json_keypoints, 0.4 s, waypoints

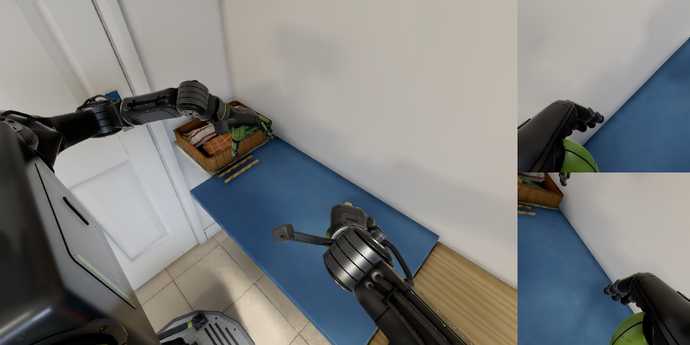R 444 -154 180, 12 6 -99, 86 49 14, 96, tips 15 -12 123, 21 105 124, 4 106 125, -13 107 121, -28 104 102. L 506 181 202, 14 -3 -99, -97 21 -14, 96, tips 15 12 123, 21 -104 125, 3 -107 126, -12 -107 121, -28 -103 103. Base. Camera 162 -265 669, 44 54 -72, 75 -66 -4
{"right": {"points": [429.8, -161.2, 299.2, 394.4, -181.9, 172.4, 494.3, -125.2, 188.3], "thumb": [15.2, -11.8, 123.0], "index": [21.1, 105.4, 124.3], "middle": [3.7, 105.8, 125.2], "ring": [-12.6, 106.8, 121.5], "little": [-28.2, 104.2, 102.3]}, "left": {"points": [489.0, 184.1, 321.1, 449.6, 193.2, 194.1, 561.8, 168.5, 210.5], "thumb": [14.9, 12.2, 123.0], "index": [21.0, -104.2, 124.7], "middle": [3.5, -106.6, 125.7], "ring": [-12.3, -107.1, 121.4], "little": [-27.6, -102.8, 103.1]}, "base": [0.0, 0.0, 0.000]}

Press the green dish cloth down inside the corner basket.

{"right": {"points": [426.9, -161.3, 311.2, 391.2, -181.4, 184.4, 491.9, -126.1, 200.3], "thumb": [15.2, -12.1, 122.9], "index": [21.0, 105.5, 124.3], "middle": [3.8, 106.4, 124.9], "ring": [-12.5, 107.0, 121.4], "little": [-28.2, 104.5, 102.3]}, "left": {"points": [457.2, 140.0, 321.2, 417.3, 150.8, 194.5, 528.6, 122.0, 210.1], "thumb": [15.0, 12.1, 123.1], "index": [21.1, -105.2, 124.2], "ring": [-12.2, -107.2, 121.1], "little": [-27.9, -104.5, 103.0]}, "base": [0.0, 0.4, 0.000]}
